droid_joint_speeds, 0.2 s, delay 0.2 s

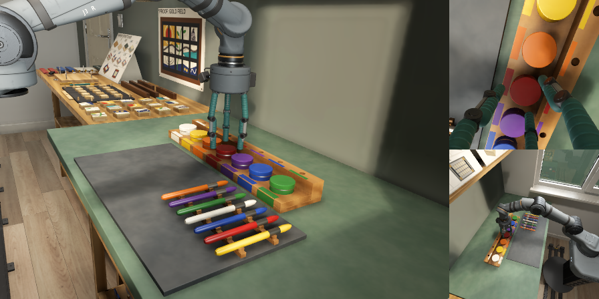R joints 26 -31 58 59 -20 73 16, 686 -24 865, 1 0 -100, 52 85 1, 66. Torso joints 736. Base. Camera 183 -732 1158, 54 77 -34, 83 -56 5

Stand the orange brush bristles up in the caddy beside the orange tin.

[0.46, -0.34, -0.37, 0.85, 0.11, -0.43, 0.61, 0.77, 0.000, 0.000, 0.000, 0.00]
